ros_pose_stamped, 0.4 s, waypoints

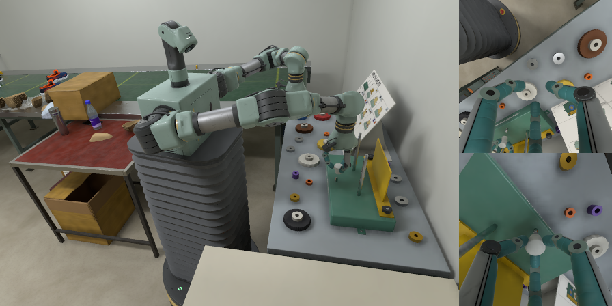R 580 81 119, 0 0 -100, -50 87 0, 28, tips 0 -22 146, 19 10 146, -19 10 146. L 366 328 190, -1 0 -100, -9 100 0, 39, tips 0 28 146, 24 -14 147, -24 -14 147. Base. Camera 590 -799 736, -38 75 -54, 92 39 -10
right_pose: {position: {x: 0.5804, y: 0.0813, z: 0.1185}, orientation: {x: 0.258, y: -0.966, z: -0.001, w: 0.001}}
right_gripper: {position: 0.0277}
right_thumb: {thumb_x: 0.0000, thumb_y: -0.0219, thumb_z: 0.1459}
right_index: {index_x: 0.0193, index_y: 0.0104, index_z: 0.1456}
right_middle: {middle_x: -0.0193, middle_y: 0.0100, middle_z: 0.1456}
left_pose: {position: {x: 0.3665, y: 0.3282, z: 0.1898}, orientation: {x: 0.044, y: -0.999, z: -0.001, w: 0.003}}
left_gripper: {position: 0.0394}
left_thumb: {thumb_x: 0.0000, thumb_y: 0.0277, thumb_z: 0.1461}
left_index: {index_x: 0.0240, index_y: -0.0138, index_z: 0.1467}
left_middle: {middle_x: -0.0239, middle_y: -0.0141, middle_z: 0.1468}
base: {forward: 0.0000, left: 0.0000, turn_left: 0.000}

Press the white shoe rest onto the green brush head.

right_pose: {position: {x: 0.5790, y: 0.0800, z: 0.1113}, orientation: {x: 0.258, y: -0.966, z: -0.001, w: 0.002}}
right_gripper: {position: 0.0124}
right_thumb: {thumb_x: 0.0000, thumb_y: -0.0136, thumb_z: 0.1427}
right_index: {index_x: 0.0115, index_y: 0.0052, index_z: 0.1424}
right_middle: {middle_x: -0.0114, middle_y: 0.0042, middle_z: 0.1421}
left_gripper: {position: 0.0397}
left_index: {index_x: 0.0238, index_y: -0.0136, index_z: 0.1461}
left_middle: {middle_x: -0.0241, middle_y: -0.0143, middle_z: 0.1469}
base: {forward: -0.0001, left: 0.0000, turn_left: 0.000}
